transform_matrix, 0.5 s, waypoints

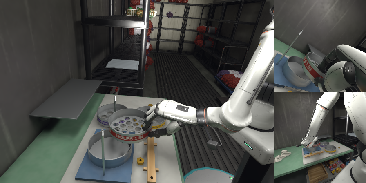R 624 40 153, 41 -35 -84, 67 -51 54, 1, tips 22 57 175, 29 81 178, 6 77 179, -18 86 172, -39 90 154. Base. Camera 817 531 571, -23 -87 -43, -97 23 6
matrix: 0.617 0.672 0.411 0.624 0.787 -0.507 -0.352 0.040 -0.028 0.540 -0.841 0.153; gripper: 0.001; thumb: 0.022 0.057 0.175; index: 0.029 0.081 0.178; middle: 0.006 0.077 0.179; ring: -0.018 0.086 0.172; little: -0.039 0.090 0.154
base: 0.000 0.000 0.000

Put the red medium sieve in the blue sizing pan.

matrix: 0.456 0.739 0.496 0.700 0.890 -0.364 -0.275 0.042 -0.023 0.567 -0.823 0.121; gripper: 0.000; thumb: 0.023 0.077 0.168; index: 0.029 0.070 0.174; middle: 0.006 0.069 0.175; ring: -0.018 0.084 0.171
